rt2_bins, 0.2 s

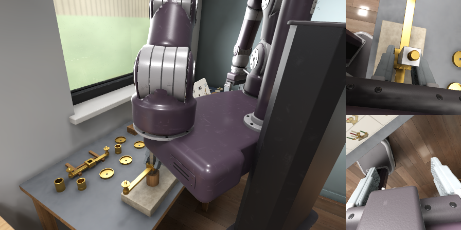R 311 -386 238, 0 0 -100, 0 -100 0, 94. L 216 124 127, -24 53 -81, 91 42 0, 32. Base. Camera -255 400 582, 72 -54 -44, -58 -81 5

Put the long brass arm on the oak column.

0 128 128 128 128 128 128 0 128 128 116 128 128 128 255 128 128 128
